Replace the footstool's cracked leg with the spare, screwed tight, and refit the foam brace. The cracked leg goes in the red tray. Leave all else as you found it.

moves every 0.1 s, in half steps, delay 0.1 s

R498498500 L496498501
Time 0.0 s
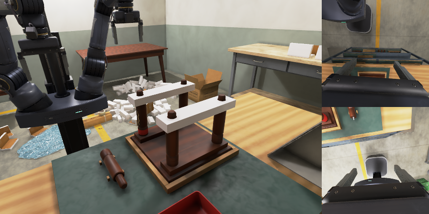C526 R397544412500600500412500452110e332483456 L461526478500600500588500548110e420483543

B502502500
B507507501
B515515503
B523523504
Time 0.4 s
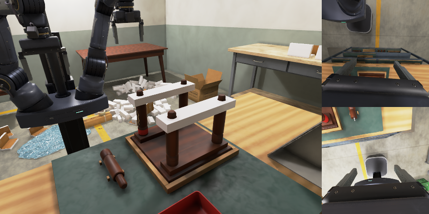C526 R399544411500600500412500452110e334483455 L462525478500600500588500548110e422483543

B530530505
B535535505
R498500502 L500500502 B540540506
B544544507
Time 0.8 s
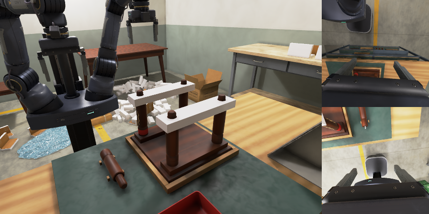C526 R419544407500600500413500451110e351483450 L481525474500600500587500549110e438483539

B548548508
B549549508
B548548508
B547547507
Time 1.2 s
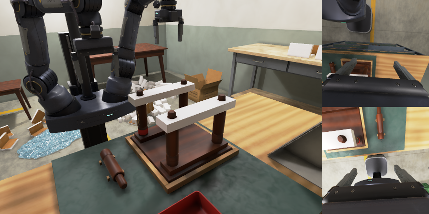C526 R450544400500600500414500449110e379483443 L510526469500600500586500551110e464483533

B545545507
B542542507
B537538506
B532532505
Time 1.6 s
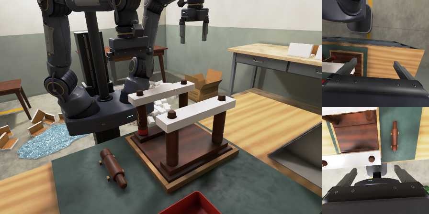C526 R477544395500600500415500447110e407483436 L537526465500600500585500553110e489483528

L492496502 B526526504
B519518503
B512511502
hold
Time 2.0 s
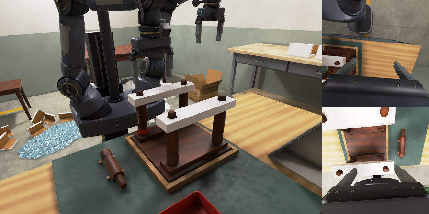C526 R492544393500600500416500446110e422483432 L550526463500600500584500554110e504483526

hold
hold
hold
hold
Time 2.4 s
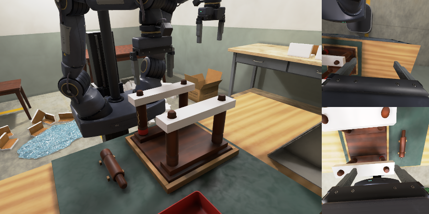C526 R492544393500600500416500446110e424483432 L550525463500600500584500554110e506483525

hold
hold
R492498500500506500460 L488502492500506500470
R487496497500516500460 L480506482500516500500
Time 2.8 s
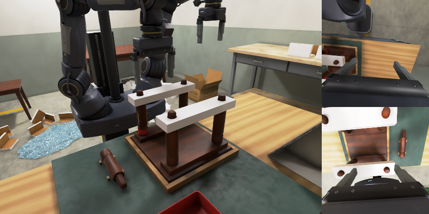C526 R492544392500600500416500446110e424483432 L551526463500600500584500554110e506483525

R476494491500530500460 L464514464500528500500
R467492486500544500500 L451520449500540500500
R456490483500558498460 L438524435500550500500
R451488479500566500473 L430528429500556500500
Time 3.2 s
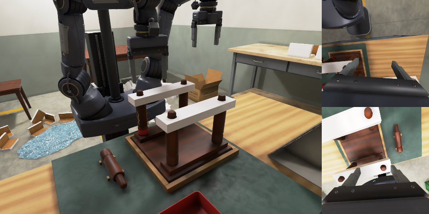C526 R487543390500600500405500470082e422482432 L543529454500600501595500532090e507483523

R449486480500570500500 L430530427498558500500
R449488480500570500500 L430530427498560500500
R447488480500570500500 L430528427498560500500
R447486478500570500500 L430528427500558500500
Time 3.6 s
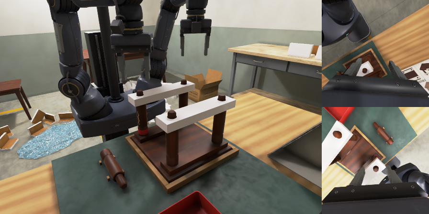C526 R477541386500600500402500520062e416480434 L529536439500600501599500490080e511483516

R447488478500572500500 L430530427500558500500
R449488480500572500500 L432530426498558500500
R449488482500570500500e484496511 L432528428498558500500
R449486480500570500500 L432530428498558500500
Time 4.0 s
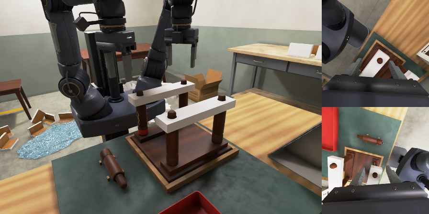C526 R466538381501600500426500567062e410479435 L514542423500600501586500449080e514483503

R449488480500570502500 L435530432498554500500
R449488480500570502500 L440532437498550500483
R451488479500570500500 L453538452498538500500
R451486481498570500500 L470546472500526500500
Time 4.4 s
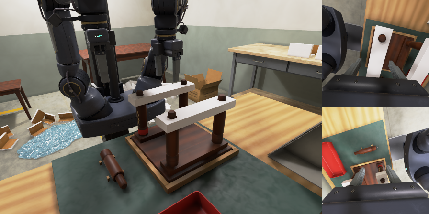C526 R456536376500600500468500595062e406479437 L501549408500600500560500420080e515485487

R456488485500562500500 L485550489500512500500
R463490487500552500500 L495552497498504500500
R474494491500536500500 L500544500
R483496495498522502500 L500532502500500500500
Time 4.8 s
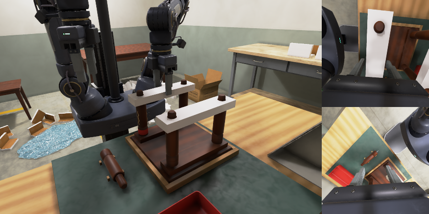C526 R447534372501600500510500599062e403478437 L498560405500600500553500415063e516486481

L498516502
R498498500500502500500 L498504502
hold
hold
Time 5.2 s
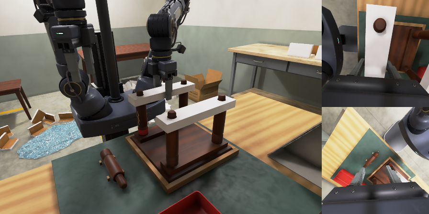C526 R446534372500600500517500598062e402478437 L498563405500600500553500415063e516487479

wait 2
R499498504 L501498504
L501496504
R499498504
R499498504 L498498502
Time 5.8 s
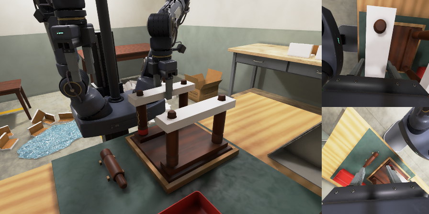C526 R446533372500600500517500599062e402478437 L498563406500600500553500415063e516487480

hold
hold
L498500502500500500497
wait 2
L500498502500500500497
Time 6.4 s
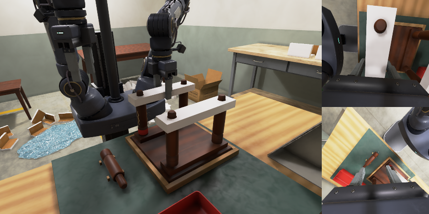C526 R446533372500600500517500599062e402478437 L498563406500600500553500415060e516487480

hold
L498498502500500500497
hold
L498500502500500500497
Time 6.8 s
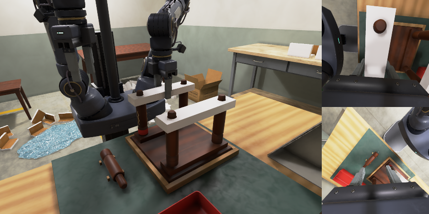C526 R446533372500600500517500599062e402478437 L498563406500600500553500415054e516487480

hold
L498500502500500500497
hold
L498498502500500500497
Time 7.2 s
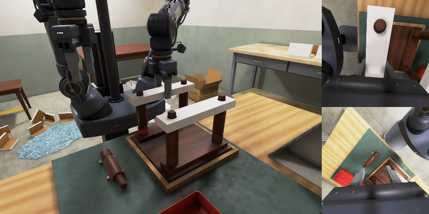C526 R446533372500600500517500599062e402478437 L498563405500600500553500415050e516487480

hold
L498498502500500500497
hold
hold
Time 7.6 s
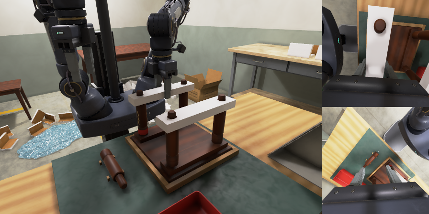C526 R446533372500600500517500599062e402478437 L498563405500600500553500415048e516487480

hold
hold
hold
L500500502500500500497
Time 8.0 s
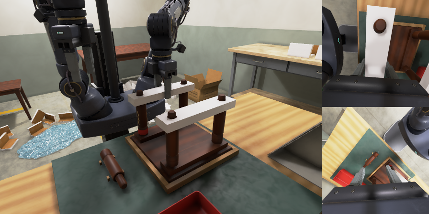C526 R446533372500600500517500599062e402478437 L498563405500600500553500415052e516487480

hold
L498500502500500500507
hold
L498498502500500500507
hold
L498500502500500500507
L500500502
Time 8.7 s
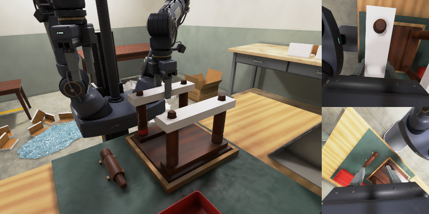C526 R446533372500600500517500599062e402478437 L498563406500600500553500415053e516487480

hold
L500492502
L498480502
L498460502
L498442502
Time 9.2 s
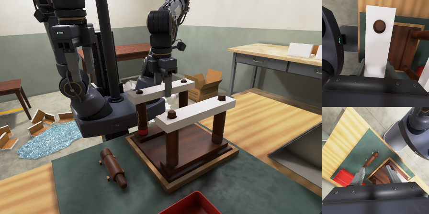C526 R446533372500600500517500599062e402478437 L498560406500600500553500415054e516487480

L507428507
L520428516
R505500505 L543440530
R513502512 L566462544
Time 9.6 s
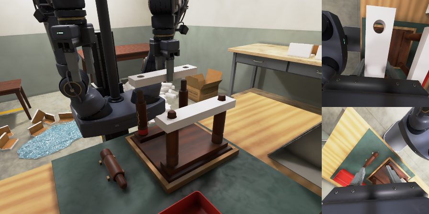C526 R446533372500600500517500599062e402478437 L501546407500600500553500415054e516485484

R529508523 L585474554
R548516533 L590480559
R561520541 L590480559
R568522545 L590478559500500498500
